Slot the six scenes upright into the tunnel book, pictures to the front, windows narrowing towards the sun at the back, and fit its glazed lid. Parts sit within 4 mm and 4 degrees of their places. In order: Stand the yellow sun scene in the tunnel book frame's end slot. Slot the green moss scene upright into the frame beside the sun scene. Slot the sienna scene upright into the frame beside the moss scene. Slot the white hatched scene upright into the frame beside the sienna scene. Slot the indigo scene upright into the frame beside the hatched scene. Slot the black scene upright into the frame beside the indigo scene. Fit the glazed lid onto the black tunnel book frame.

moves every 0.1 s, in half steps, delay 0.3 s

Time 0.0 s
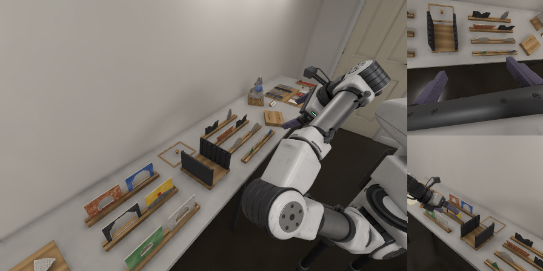C537 R581580386472575560556462574110e538578297

hold
B504499496
B516496484
B531492469
B546489455
B555486447
B558484443
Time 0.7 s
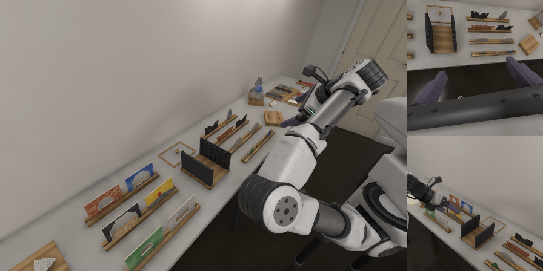C537 R580580389473575561558462572110e536578299

B556485445
B549487451
B538490462
B523494477
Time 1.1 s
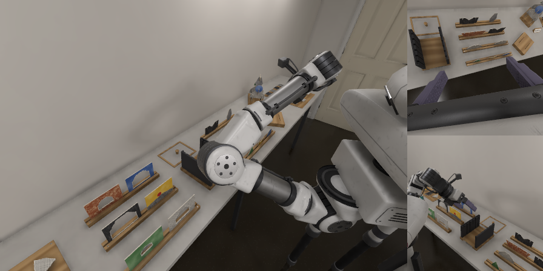C537 R570580410483575564568462563110e515578325

hold
hold
hold
hold
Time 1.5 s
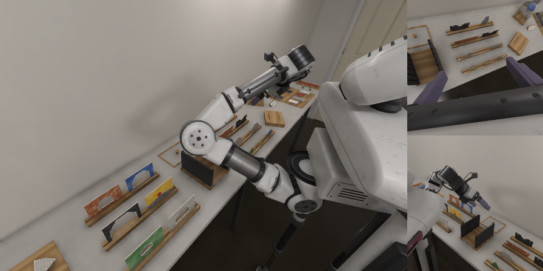C537 R566581424489575565574462556110e502578348

hold
hold
hold
hold
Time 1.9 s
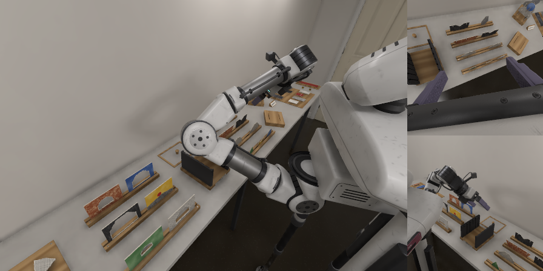C537 R567580423489575565573462556110e502578348

hold
R502500503502500499500
R505500506502502496500
R505502509501504494500e497506500
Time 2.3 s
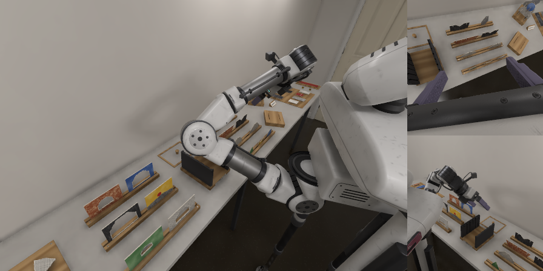C537 R567580423489575565574462556110e502578348

R506502511502504493500e498504497
R508500514504504492500e498504497
R511500514504504492500e496506498
R511500517504506489500e496510501
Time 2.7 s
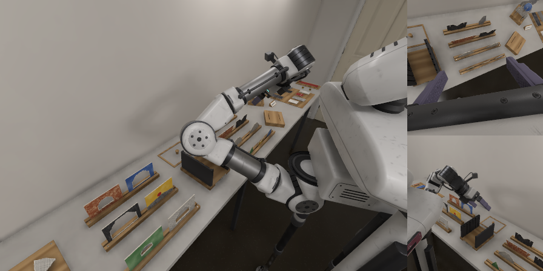C537 R568580424492575566573459554110e502579349

R513500520506506488500e496510501
R514500525506508485500e493514501
R517500525506508485500e496512501
R515496526508508484500e493516501
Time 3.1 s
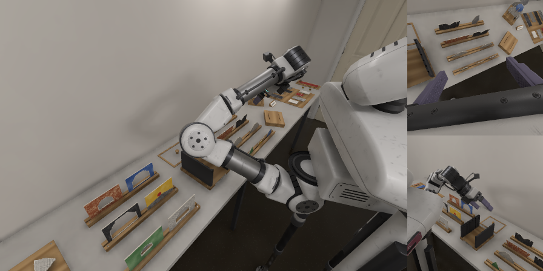C537 R570580428500573569572453551110e501580348

R516496528509508483500e493518501
R518494529510510480500e492520499
R519492531511510479500e492520499
R517488532513510477500e492520499
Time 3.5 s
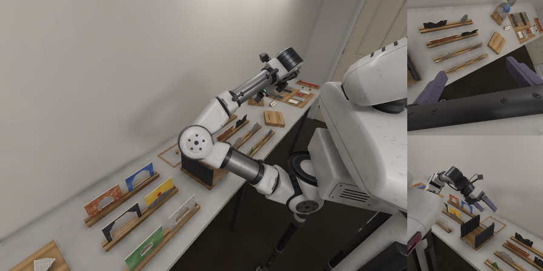C537 R573580433511569572569443544110e500583349

R517486532514510476500e492522499
R516484533513510475500e492524499
R516482533515510473500e490528500
R514478535516510472500e492524499
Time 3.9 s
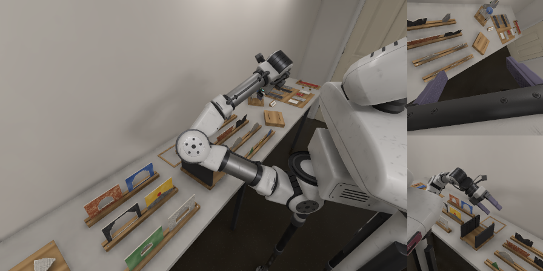C537 R577578439526560576562429534110e498587349

R513474533518510471500e490526497
R507472532520510470500e490530497
R505470532521510468500e492532499
R499468531521508468500e492532499
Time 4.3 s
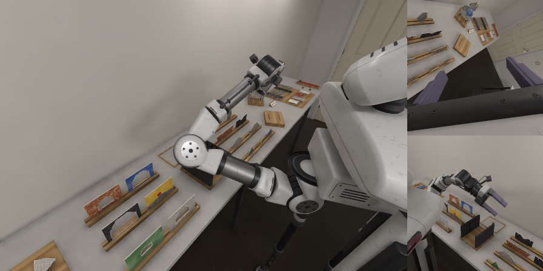C537 R580574446542545579549416522110e496592348

R495464529523508467500e492534499
R490460526524508466500e493532498
R483460523526506465500e493536498
R476460521525506463500e492538496
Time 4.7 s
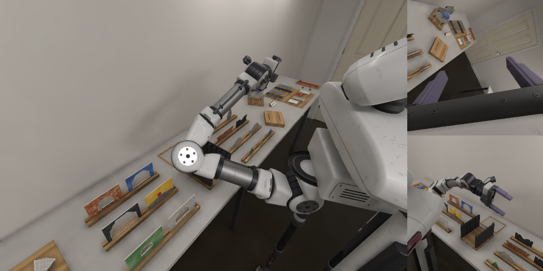C537 R581567453555522581529405507110e495598348

R469460519527506464500e494538499
R462460517529504462500e494536495
R455462510531502461500e496540498
R446464506531502461500e496542495
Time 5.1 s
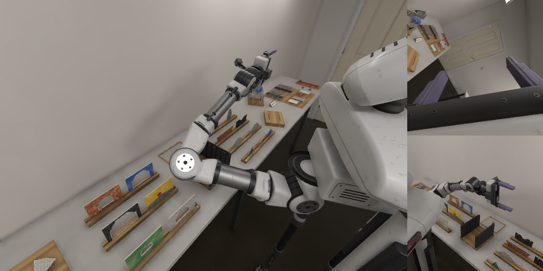C537 R577559458561493579504401488110e493605348

R437468501532500460500e498540497
R428468498535496460500e498540497
R426472486536498462500
R417474478539496462500e501544502
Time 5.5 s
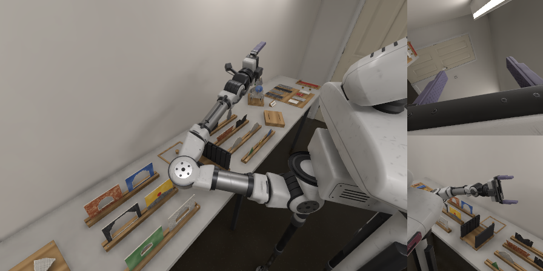C537 R567551460556460573477408468110e492613347

R413476466545492463500e501532494
R412472449551490468500e503532500
R413470431559488472500e506550511
R422470409567488479500e508548517
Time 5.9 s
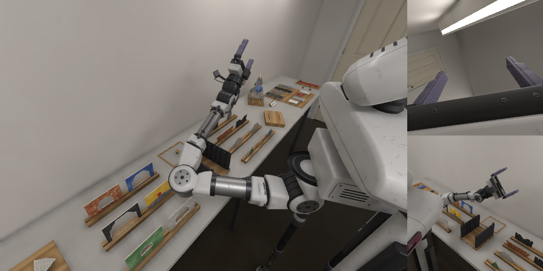C537 R550545457538429560456429445110e492624348

R437470382577486488500e511550524
R457478363586484499500e512550529
R479492359589482507500e515544539
R501508368589480514500e519538554
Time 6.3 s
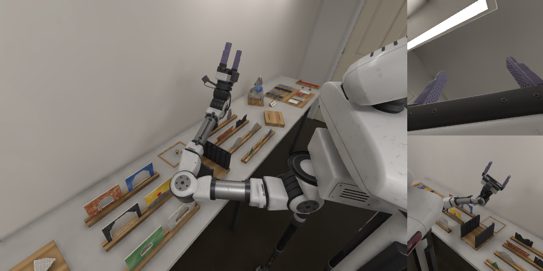C537 R533540441520405526452468419110e493631348

R521518383591478516500e526530576
R531518413586480509500e533516598
R535504450576484497500e541500615
R531484478562490482500e549486622
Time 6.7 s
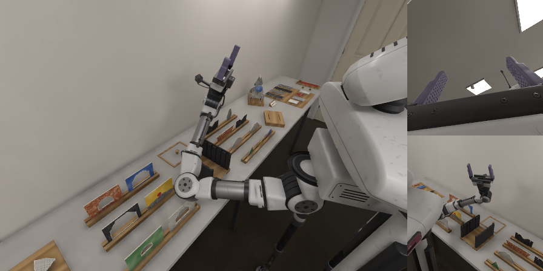C537 R530539413526408469464520409110e496640355

R527470492549498472500e556478618
R522466498541502465500e563476611
R517468502538504461500e572476606
R514472505534506456500e577472600
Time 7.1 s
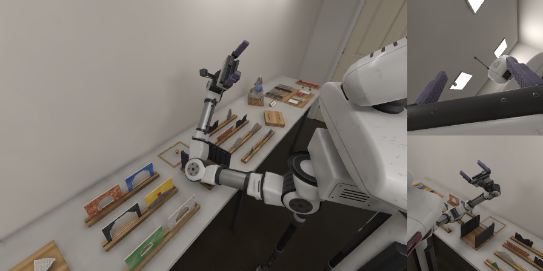C537 R535540404529430435474560424110e503641377

R510476510530508451500e584472592
R508482514525510448500e592476586
R508488519521512446500e604480582
R508494524517514444500e608476574
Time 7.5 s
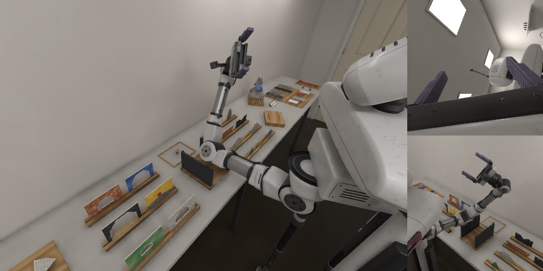C537 R539533404507447415496585447110e517636398

R508498529513516442500e610474564
R510502535507516441500e616478555
R513510543502518440500e618476548
R518514549499520440500e621480535
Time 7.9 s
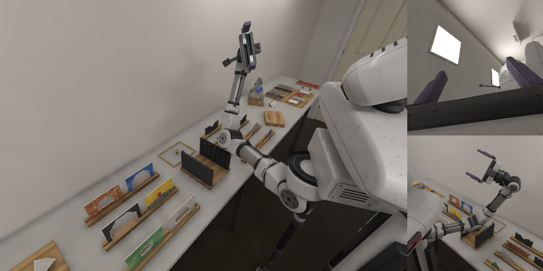C537 R540531409481463409527587459110e538631415

R524520554493522439500e625480527
R533524558489524440500e632478520
R541530562485526441500e627478510
R549534566480528442500e622476501
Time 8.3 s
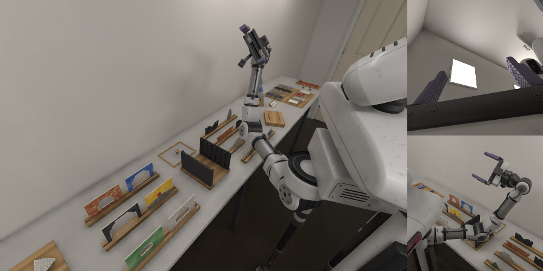C537 R543534418456478413556569454110e562626425

R559536566477528444500e624478490
R567540564476530446500e622478481
R564546559476534446500
R529544544487540441500e605456469
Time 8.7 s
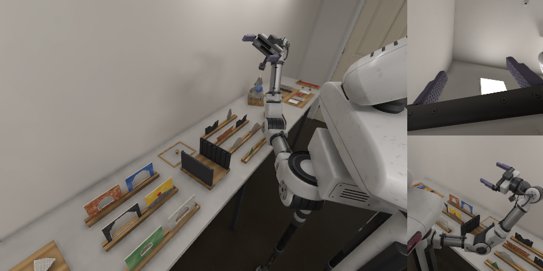C537 R552540432434491425568536436110e588622427

R440548514519536440500e572436472
R328550464568518445500e503414490
R254556418605490456500e439406507
R247564390622466468500e411410509
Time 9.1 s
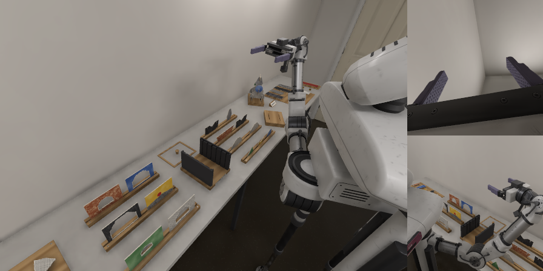C537 R561549443418513445556501417110e611617422

R282570378621448480500e407420504
R321572380611438487500e410434499
R353574391598432492500e419448494
R379574406583428496500e431460493
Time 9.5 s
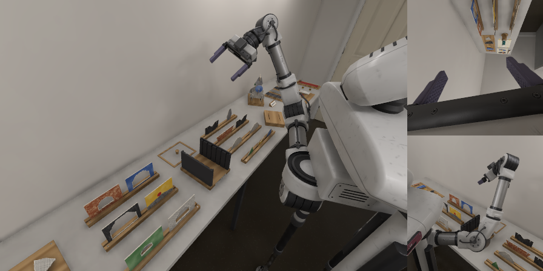C537 R516562426434568468569538438110e604599422

R403572421569428497500e439472494
R420570433556428497500e448482495
R433570443546430497500e455492497
R442570451536434497500e463496498
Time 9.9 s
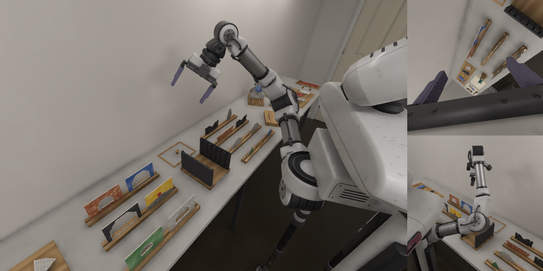C537 R488578406449585492585552508110e588587421

R451568460529436498500e469500499
R457566465524438499500e473506501
R462564471520442500500e476508501
R466562473518444501500e478508502
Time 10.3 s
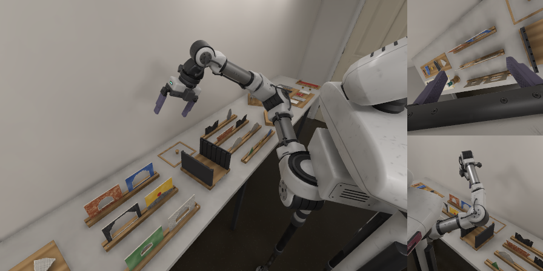C537 R475592396455589495569539561110e579584420

R470562475514446502500e481510502
R473560475512448503500e481510502
R477558477511452501500e481510502
R480556478511454501500e480508500
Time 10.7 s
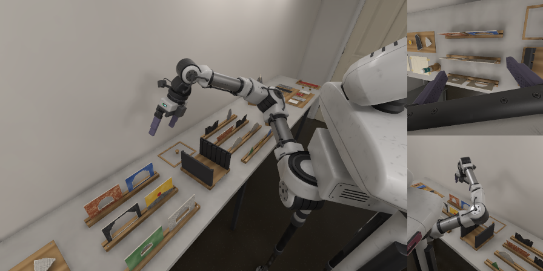C537 R468606390459590490537527589110e573585420

R481554479510454503500e483510501
R482552481509456505500e486510501
R485550481509460505500e486508501
R488548481508462504500e486508501
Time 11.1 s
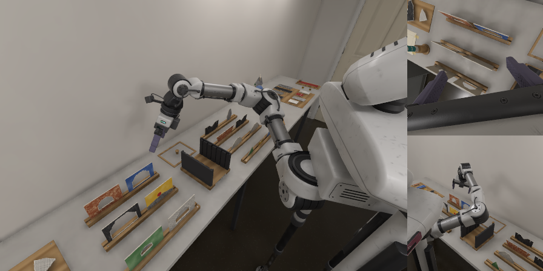C537 R463618385463591483504520598110e569587420

R489546483508462504500e486510501
R491546485506464505500e487508500
R492544483506466505500e487508500
R493540485505470504500e490506500
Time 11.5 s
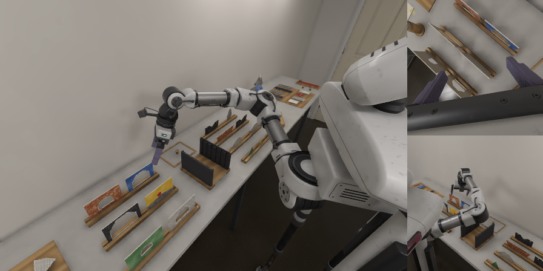C537 R460628381466592478475514596110e566589421

R495536484504472505500e489504499
R495534486504472505500e492504499
R496532488504474505500e493506501
R497532490504476505500e493506501
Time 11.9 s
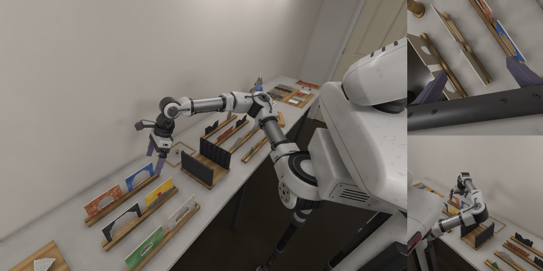C537 R458637378469592474453509588110e563591421

R499528488504478505500e493506501
R498526491504480505500e492504499
R498522491502484503500e492502499
R499520493502486503500e494502499
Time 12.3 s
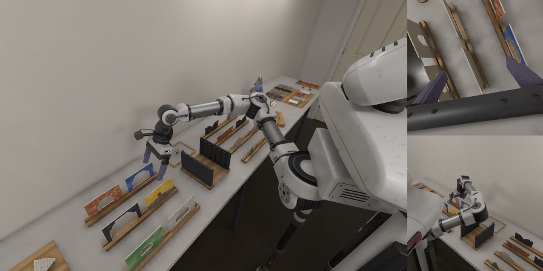C537 R458644375471591471437505578110e561592420

R499518493502486503500e494504499
R499516496502488503500e494504499
R499512496501490502500e494502499
R499510496501492502500e497500500
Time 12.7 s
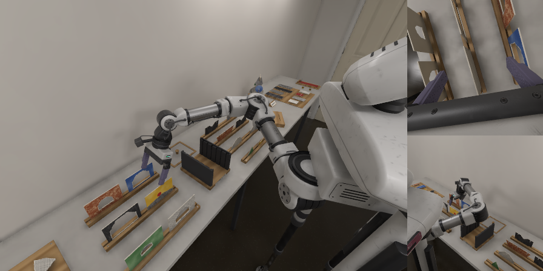C537 R458648374473591469428502570110e560592420

R500508497
R500504497500498500500
R500502500500498500500
R500500500
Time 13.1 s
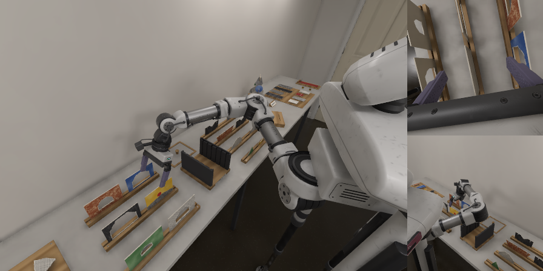C537 R457651373474591469424500564110e559593420

hold
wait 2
R506510498500500500460
R512522496500502500460
R521540494502502499460
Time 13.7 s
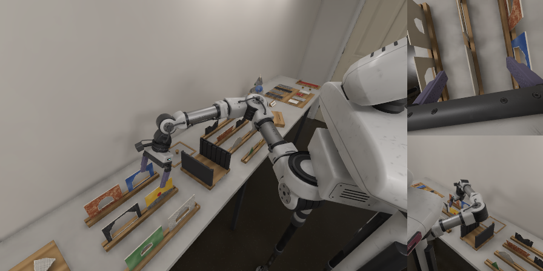C537 R458651373474591468423500564110e558593420

R524554494502502499460
R518560497502502499460
R509556498500500500460
R502546499500500500472
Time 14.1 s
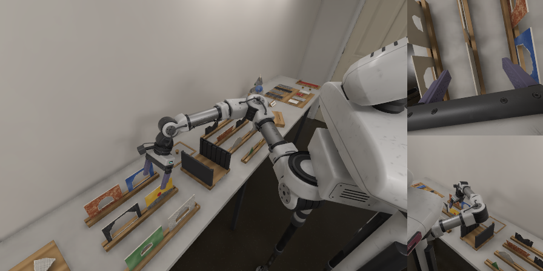C537 R460656372474591469423500564089e560594421

R500534500500500500500
R500518500
hold
hold
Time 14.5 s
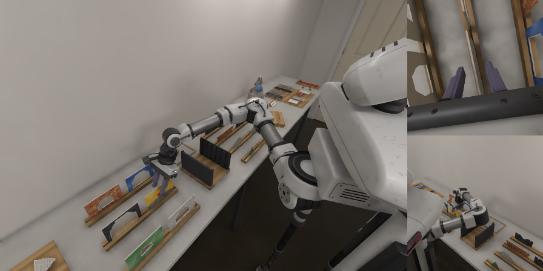C537 R462667371474591469424500565032e561598422

R500500500500500500468
hold
hold
hold
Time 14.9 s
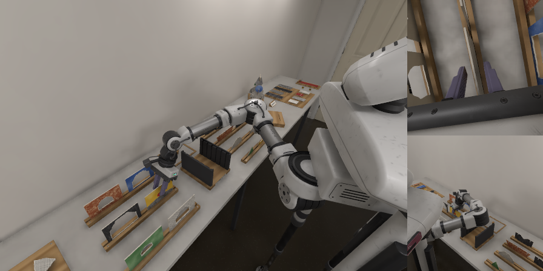C537 R462669371474592469424500565032e560599422

hold
hold
R500486500
R500468500
R501444502
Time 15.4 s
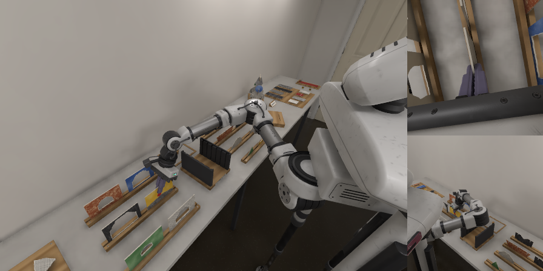C537 R462669371474592469424500565002e560599422

R504424505
R511406517498500501500
R521402534
R533412555497500502500
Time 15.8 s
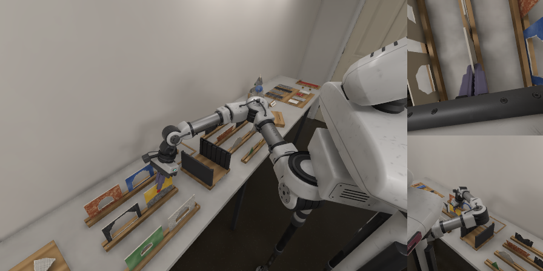C537 R462661371474592469424500565002e561597422

R540426571
R547442583e566494504
R551456589498498501500e566500504
R554470595497500502500e566508504
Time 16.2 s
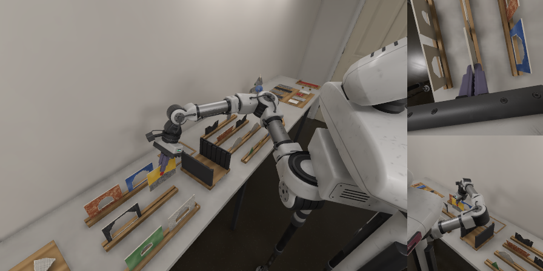C537 R467642380472591468424499565002e569591422

R556480598
R556488598498500501500
R556490598
R556494598498500501500
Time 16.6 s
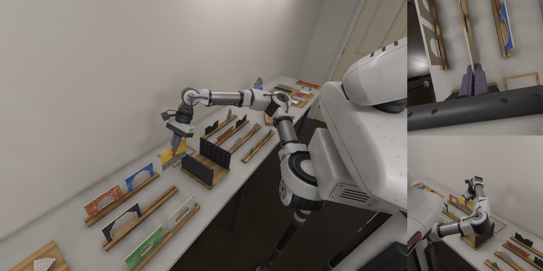C537 R478634398471590467424500565002e583591423

R555494597498500501500
R551500589498500501500
R543506575
R527516548
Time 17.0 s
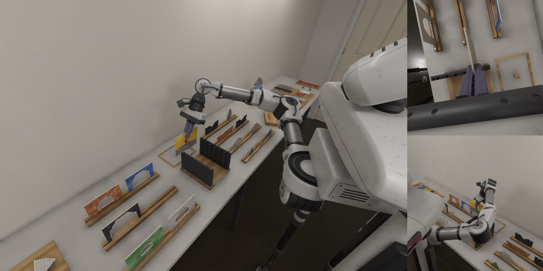C537 R490632419471589466424500565002e594595423

R513520523500500500500
R503516508
hold
hold
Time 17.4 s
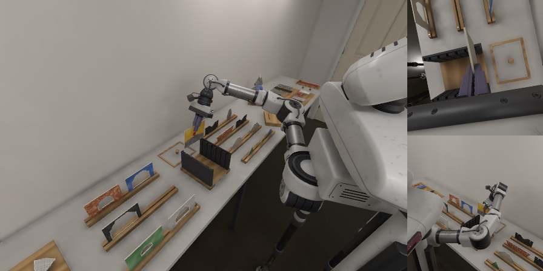C537 R497633431470589465424500565002e598599423

hold
R499504498
R499510498
R499512498499500498500
R500512500
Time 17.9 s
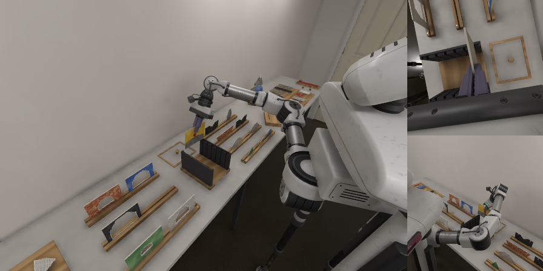C537 R497635432470589465424500565002e599600424

R500512500
R501512502e506498498
R502508503
R504504505
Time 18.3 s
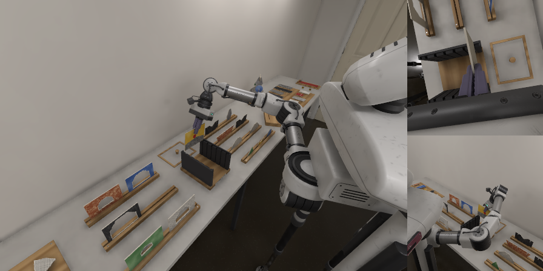C537 R497638432471589464424501564002e599601424

R502504503
R501506502502500499500
R499510498503500498500
R498514497506500495500
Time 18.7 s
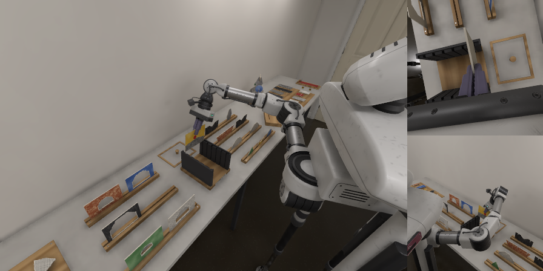C537 R498639433471589464424501565002e599601424

R496518495506500495500
R496522495506500495500
R498530497
R498540497503502498500
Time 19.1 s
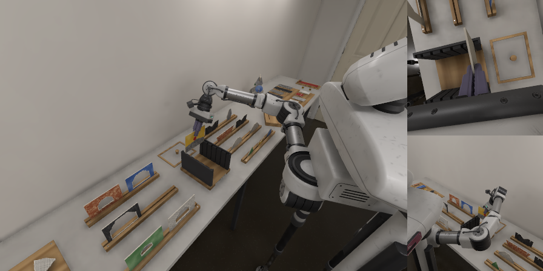C537 R498641432472590466424501565002e599601424

R499552498
R500558500
R501560502
R498558501
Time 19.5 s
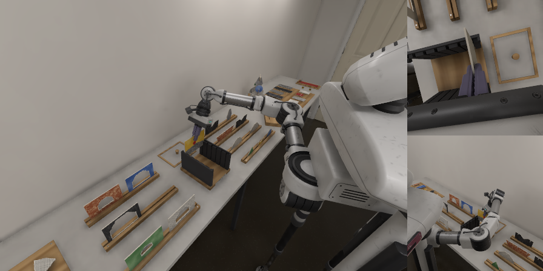C537 R497648431475592470424501565002e598602424

R498552501
R498544501
R500530500
R500518500
